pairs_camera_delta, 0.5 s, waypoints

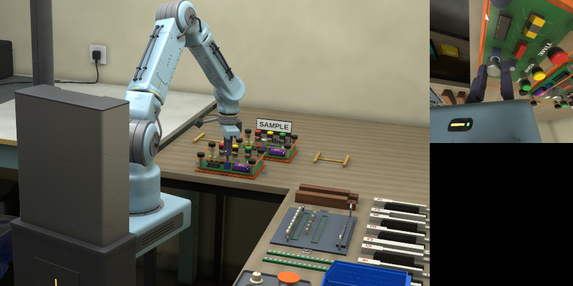R 38 20 2298, -4 96 29, -22 -29 93, 24. Base. Camera 775, 4 -95 -30

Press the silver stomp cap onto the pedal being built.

position x=-1 y=+4 z=+1 rotation rx=+0.0 ry=+0.0 rz=+0.1 grip=-24 | base forward=+0 left=+0 turn_left=+0.0
